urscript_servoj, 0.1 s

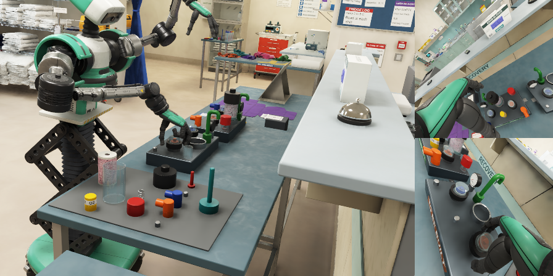R joints 79 65 -85 128 56 -57 40, 441 -138 77, 0 -1 -100, 87 49 -1, 69, tips 15 4 124, 24 89 125, 6 89 126, -10 40 65, -22 40 59. L joints 117 60 -59 107 87 -109 44, 426 252 447, 0 0 -100, -100 0 0, 96, tips 15 12 123, 21 -106 124, 4 -106 125, -13 -107 122, -28 -104 102. Torso joints 272. Base. Camera 818 -1459 575, -18 93 -33, 97 21 8
servoj([1.3792, 1.1424, -1.4768, 2.2287, 0.9699, -1.0001, 0.7065]) # right
rq_move(71) # right
set_thumb([0.015, 0.004, 0.124]) # right
set_index([0.024, 0.089, 0.125]) # right
set_middle([0.006, 0.089, 0.126]) # right
set_ring([-0.010, 0.040, 0.065]) # right
set_little([-0.022, 0.040, 0.059]) # right
servoj([2.0401, 1.0479, -1.0350, 1.8602, 1.5192, -1.8969, 0.7660]) # left
rq_move(0) # left
set_thumb([0.015, 0.012, 0.123]) # left
set_index([0.021, -0.106, 0.124]) # left
set_middle([0.004, -0.106, 0.125]) # left
set_ring([-0.013, -0.107, 0.122]) # left
set_little([-0.028, -0.104, 0.102]) # left
set_torso([0.272])
set_base([0.000, 0.000, 0.0000])

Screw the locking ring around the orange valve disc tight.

servoj([1.3953, 1.1644, -1.4741, 2.1118, 1.3679, -0.8527, 0.0584]) # right
rq_move(70) # right
set_ring([-0.010, 0.040, 0.066]) # right
set_base([0.000, 0.000, 0.0001])
